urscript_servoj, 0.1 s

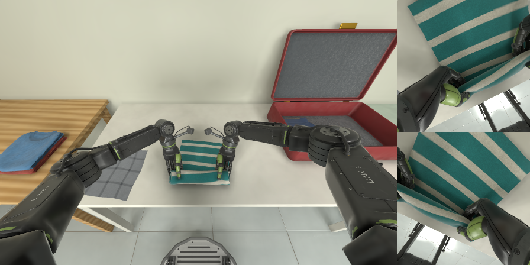R joints 77 25 -106 74 108 -75 52, 401 -88 38, -85 20 -48, 49 0 -87, 11, tips 15 33 125, 21 59 125, 4 59 125, -13 54 122, -28 56 109. L joints 60 25 -75 74 85 -93 54, 403 87 42, -85 -19 -49, -50 0 86, 11, tips 16 -38 124, 21 -63 126, 4 -63 125, -13 -59 122, -27 -60 109. Torso joints 415. Base. Head 0 46. Camera 105 0 625, 69 0 -72, 0 -100 0
servoj([1.3472, 0.4447, -1.8452, 1.2877, 1.8935, -1.3118, 0.9116]) # right
rq_move(225) # right
set_thumb([0.015, 0.033, 0.125]) # right
set_index([0.021, 0.059, 0.125]) # right
set_middle([0.004, 0.059, 0.125]) # right
set_ring([-0.013, 0.054, 0.122]) # right
set_little([-0.028, 0.056, 0.109]) # right
servoj([1.0417, 0.4397, -1.3021, 1.2914, 1.4917, -1.6185, 0.9421]) # left
rq_move(227) # left
set_thumb([0.016, -0.038, 0.124]) # left
set_index([0.021, -0.063, 0.126]) # left
set_middle([0.004, -0.063, 0.125]) # left
set_ring([-0.013, -0.059, 0.122]) # left
set_little([-0.027, -0.060, 0.109]) # left
set_torso([0.415])
set_base([0.000, 0.000, 0.0000])
set_head([0.0007, 0.8009])

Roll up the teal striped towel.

servoj([1.3444, 0.4535, -1.8466, 1.3101, 1.8873, -1.3047, 0.9247]) # right
rq_move(255) # right
set_thumb([0.015, 0.038, 0.124]) # right
set_index([0.021, 0.057, 0.125]) # right
set_middle([0.005, 0.058, 0.124]) # right
servoj([1.0319, 0.4495, -1.3013, 1.3151, 1.4897, -1.6165, 0.9556]) # left
rq_move(255) # left
set_thumb([0.016, -0.049, 0.120]) # left
set_index([0.020, -0.055, 0.123]) # left
set_middle([0.004, -0.060, 0.124]) # left
set_ring([-0.013, -0.058, 0.122]) # left
set_little([-0.027, -0.061, 0.109]) # left
set_head([0.0007, 0.7991])
